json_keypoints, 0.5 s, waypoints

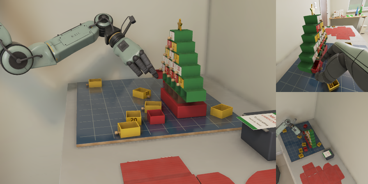R 746 50 105, 64 -3 -76, -5 -100 0, 29, tips 19 23 149, 19 90 150, 8 52 86, -13 49 75. Base. Camera 461 -938 363, 22 93 -31, 97 -23 -1
{"arm": {"points": [669.2, 53.8, 196.8, 747.7, 74.2, 105.0, 745.2, 25.0, 105.1], "thumb": [19.4, 22.6, 148.6], "index": [19.5, 89.6, 150.2], "middle": [7.9, 52.2, 85.8], "ring": [-13.4, 49.2, 75.0]}, "base": [0.0, 0.0, 0.000]}

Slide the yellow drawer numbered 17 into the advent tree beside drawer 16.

{"arm": {"points": [658.5, 20.6, 187.0, 736.4, 41.5, 94.8, 733.9, -7.8, 94.7], "thumb": [19.6, 23.2, 148.6], "index": [19.4, 89.5, 150.2], "middle": [7.9, 52.2, 88.7], "ring": [-13.0, 48.5, 79.3]}}
